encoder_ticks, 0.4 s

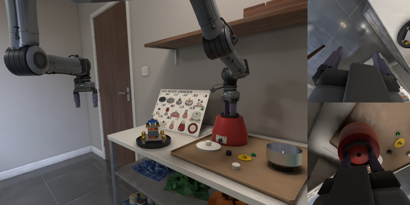R joints 8 21 29 60 -49 -72 96, 399 -527 151, 0 0 -100, -99 -15 0, 54. L joints -8 3 -7 104 16 -96 -17, 381 234 231, 0 0 -100, -15 -99 0, 94. Torso joints 753. Base. Camera -559 -178 365, 99 5 -14, 5 -100 -5
2141,2284,2383,2734,1489,1232,3139,54,1953,2076,1971,3231,2226,959,1851,94,753,0,0,2048

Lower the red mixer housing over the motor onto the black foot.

2140,2284,2384,2734,1489,1232,3139,64,1953,2076,1971,3231,2226,959,1851,94,753,0,0,2048
